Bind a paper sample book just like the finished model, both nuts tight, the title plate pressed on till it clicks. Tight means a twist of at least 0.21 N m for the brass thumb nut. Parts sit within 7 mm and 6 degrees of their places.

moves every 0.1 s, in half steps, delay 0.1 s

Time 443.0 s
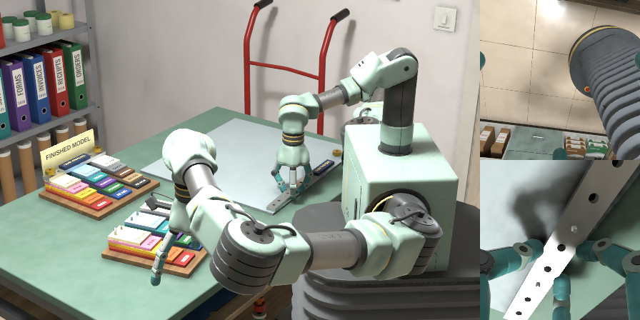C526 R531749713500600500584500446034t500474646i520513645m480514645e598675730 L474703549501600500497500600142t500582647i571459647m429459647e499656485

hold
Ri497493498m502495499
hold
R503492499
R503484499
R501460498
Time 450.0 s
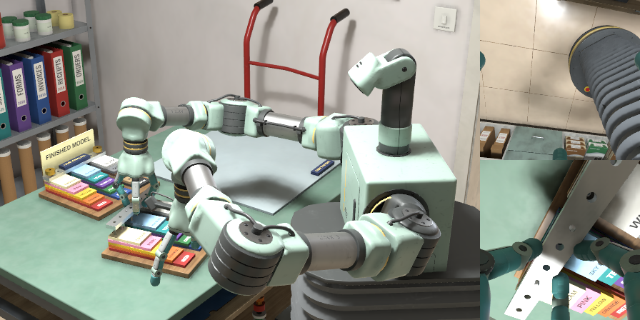C526 R430732663494600497591504459034t500473646i520511645m479513646e494687698 L474703549501600500497500600142t500582647i571459647m429459647e500656485

R503502497
hold
hold
R502494501
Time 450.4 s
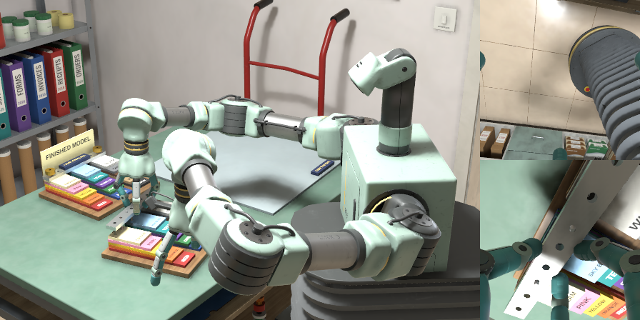C526 R430732663494600497591504459034t500472647i520511645m479512646e494687698 L474703549501600500497500600142t500582647i571459647m429459647e500656485

R501490503499498497500
hold
R502496501
R504502500
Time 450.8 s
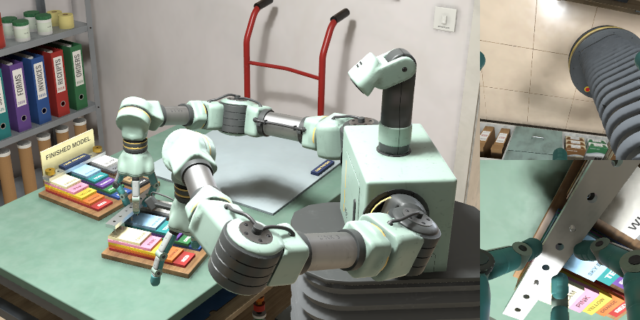C526 R430732663495600497592503460034t500472647i520512645m479512646e494686698 L474703549501600500497500600142t500582647i571459647m429459647e500656485

R503504499
hold
hold
R504496500
R504492500
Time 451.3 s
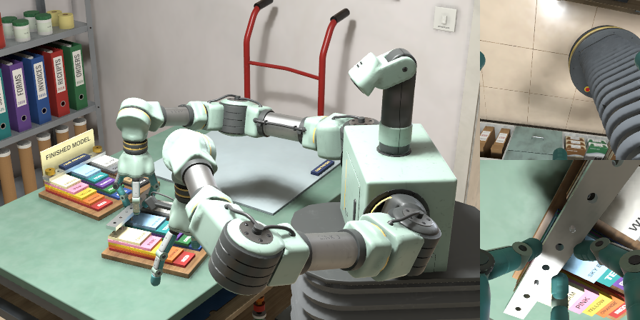C526 R430732663495600497592503460034t500472647i520512645m479512646e494687698 L474703549501600500497500600142t500582647i571459647m429459647e500656485

hold
R504496500
R504500500
R503502499
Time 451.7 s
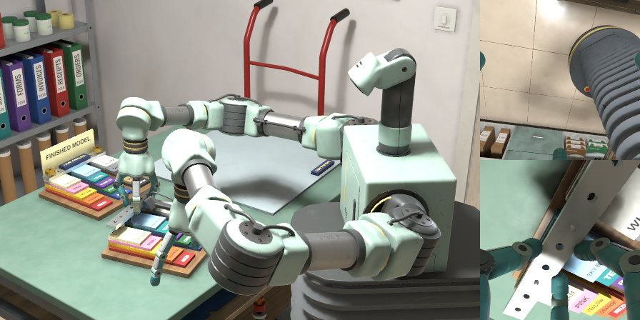C526 R430732664495600497592503460034t500472647i520512645m479512646e494687698 L474703549501600500497500600142t500582647i571459647m429459647e500656485

hold
hold
R500496496
R499492491
R499490491
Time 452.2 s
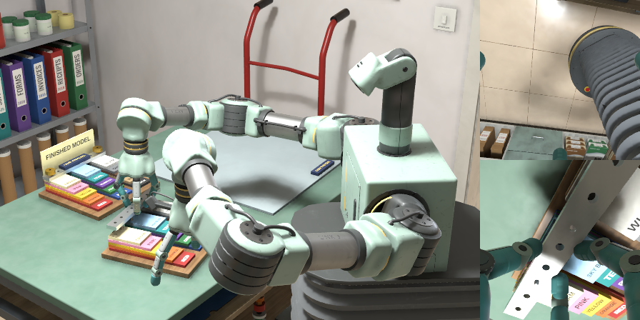C526 R430732663495600497592503460034t500472647i520512645m479512646e494687698 L474703549501600500497500600142t500582647i571459647m429459647e500656485

hold
R503494499
R503498499
R503502499
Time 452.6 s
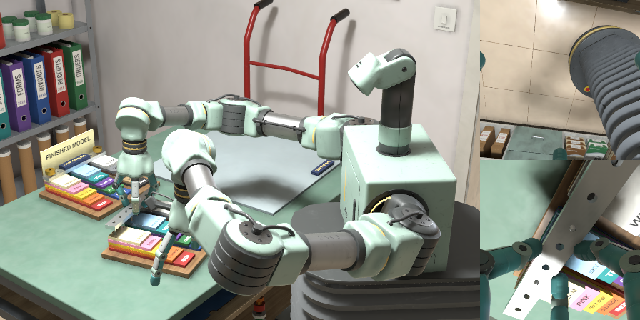C526 R430732662495600497592503460034t500472647i520512645m479512646e494686697 L474703549501600500497500600142t500582647i571459647m429459647e500656485

R503504499
hold
hold
hold
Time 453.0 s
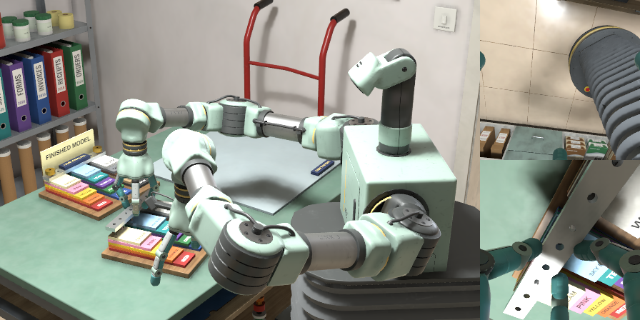C526 R430733662495600497592503460034t500472647i520512645m479512646e494687697 L474703549501600500497500600142t500582647i571459647m429459647e500656485

R503500499t500510496m500496499
R503504499
R503508499
R503508499
R503508499
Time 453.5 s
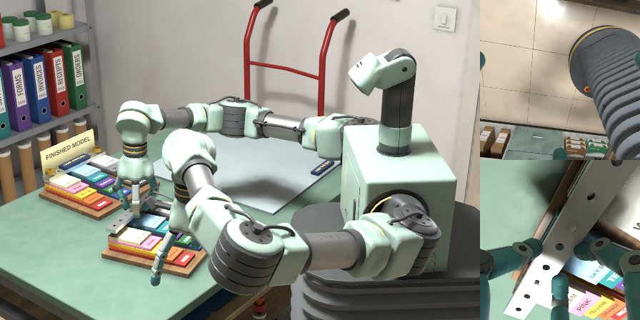C526 R430734662495600497592503460034t500473646i520512645m479512646e494688697 L474703549501600500497500600142t500582647i571459647m429459647e500656485

R503506499
hold
hold
R503494499
R504492500
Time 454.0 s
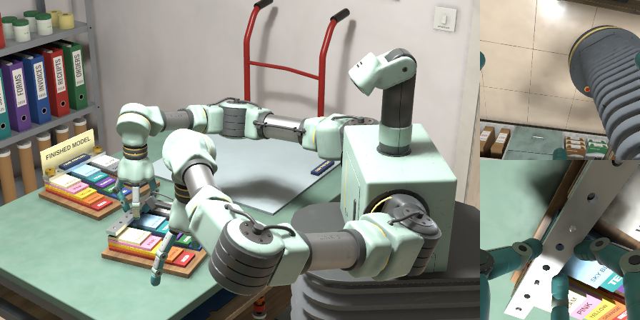C526 R430735662495600497592503460034t500473646i520512645m479512646e494688697 L474703549501600500497500600142t500582647i571459647m429459647e500656485

hold
R504496500
R503500499
R503502499
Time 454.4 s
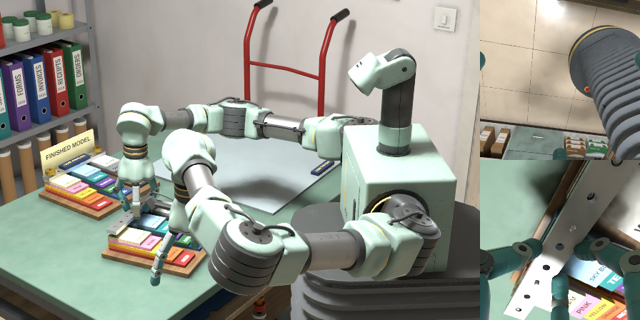C526 R430735663495600497592503460034t500473646i520512645m479512646e494688698 L474703549501600500497500600142t500582647i571459647m429459647e500656485

hold
hold
hold
R502490496500500496500
R502486496500502494500
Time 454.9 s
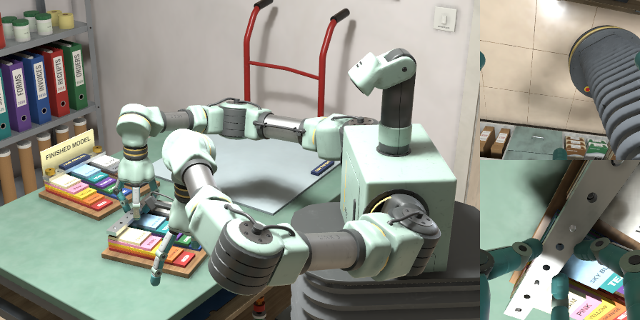C526 R430736663495600497592503460034t500473646i520512645m479512646e494689697 L474703549501600500497500600142t500582647i571459647m429459647e500656485

R502488496500502494500
R501496498
R501500498
R503502499
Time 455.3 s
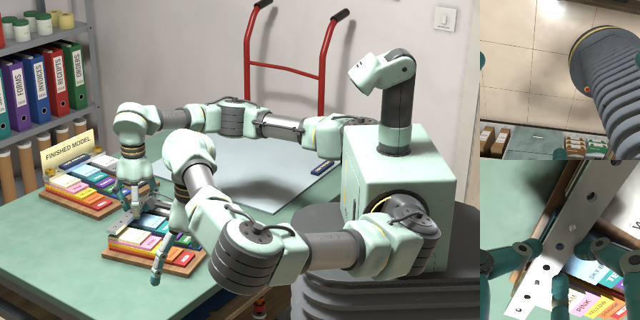C526 R430735662499600497591500459034t500473646i520512645m479513646e493687696 L474703549501600500497500600142t500582647i571459647m429459647e500656485

hold
R503500499
hold
hold
R503494499
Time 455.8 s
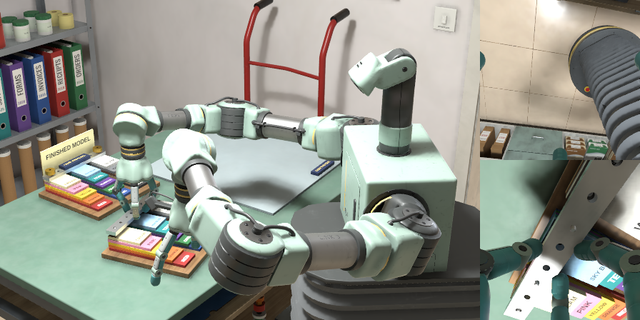C526 R430735662499600497591500459034t500473646i520512645m479512645e493688696 L474703549501600500497500600142t500582647i571459647m429459647e500656485

R501492498
hold
R501496498
R503498499
R503502499
hold
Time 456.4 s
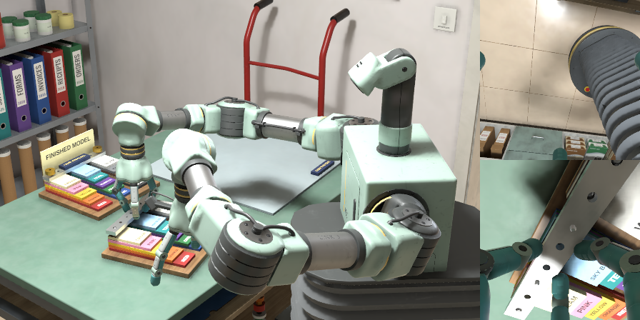C526 R429735662499600497591500459034t500473646i520512645m479513645e493687696 L474703549501600500497500600142t500582647i571459647m429459647e500656485

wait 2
R504496502
R506492502
hold
R504496502
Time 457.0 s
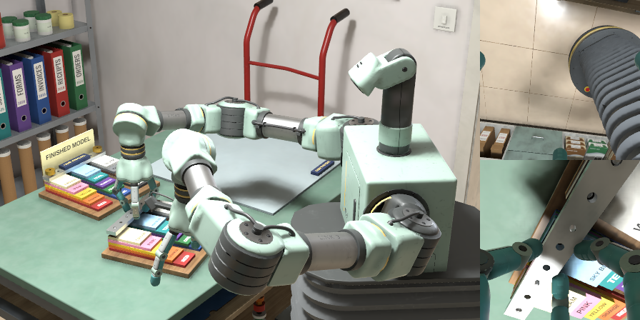C526 R430735663499600497591500459034t500473646i520512645m479513645e493687696 L474703549501600500497500600142t500582647i571459647m429459647e500656485

R503500499498500499500
R503502499
hold
hold
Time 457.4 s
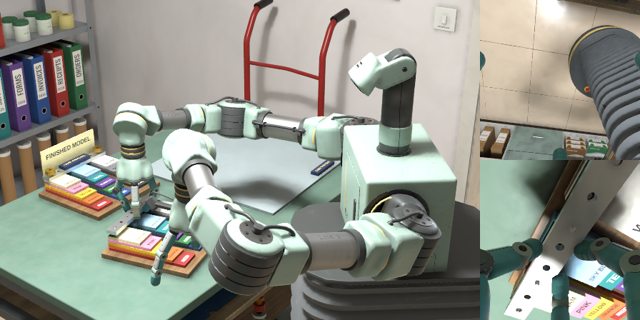C526 R430735663499600496591499459034t500473646i520512645m479513645e493688696 L474703549501600500497500600142t500582647i571459647m429459647e500656485

R502496501
R499492502
hold
R499496502
R502500501i498493498
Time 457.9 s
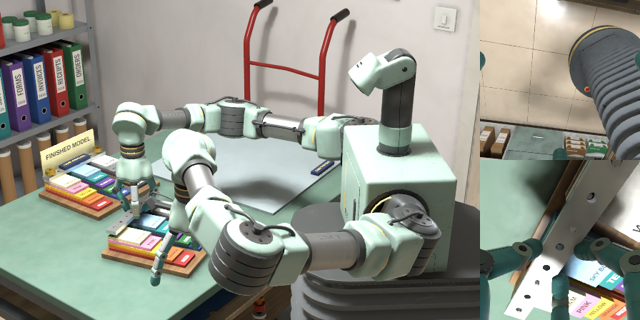C526 R429735663499600496591499459034t500473646i520512645m479513646e493687696 L474703549501600500497500600142t500582647i571459647m429459647e500656485

R502502501
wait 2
R503496499
R504492500
R505494498
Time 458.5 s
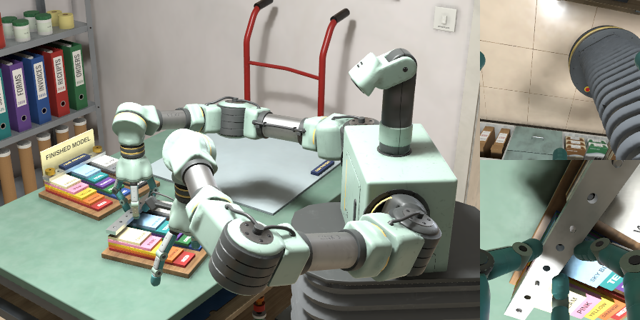C526 R429735663499600496591499459034t500473646i520512645m479513646e493687696 L474703549501600500497500600142t500582647i571459647m429459647e500656485

hold
R503498497
R503500499
R503502499
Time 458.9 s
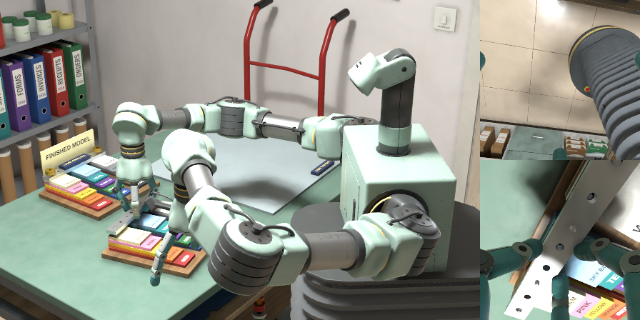C526 R430735663499600496591499459034t500473646i520512645m479513646e493687696 L474703549501600500497500600142t500582647i571459647m429459647e500656485

hold
hold
R503496497
R504492495
hold
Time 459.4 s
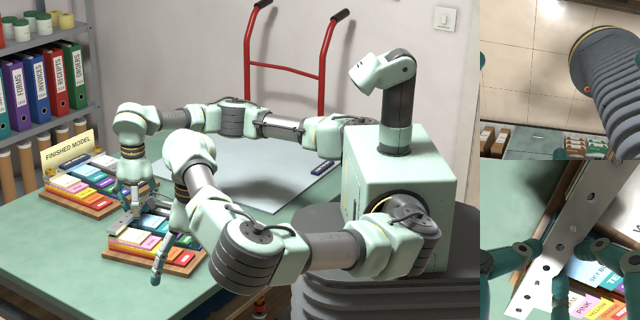C526 R430735663499600496591499459034t500473646i520512645m479513646e493687696 L474703549501600500497500600142t500582647i571459647m429459647e500656485

R502492494
R503494497
R503498497
R503502499
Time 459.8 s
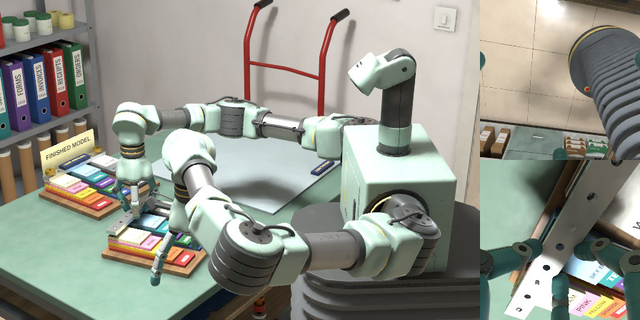C526 R430735662499600496591499459034t500473646i520512645m479513646e493687696 L474703549501600500497500600142t500582647i571459647m429459647e500656485

R503504499
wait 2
R502496501
R501492503
R501494503
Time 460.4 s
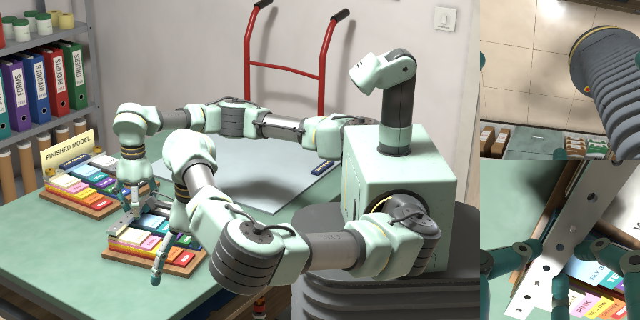C526 R430735662499600496591499459034t500473646i520512645m479513645e493687696 L474703549501600500497500600142t500582647i571459647m429459647e500656485

R502496501
R503500499
R503502499
hold
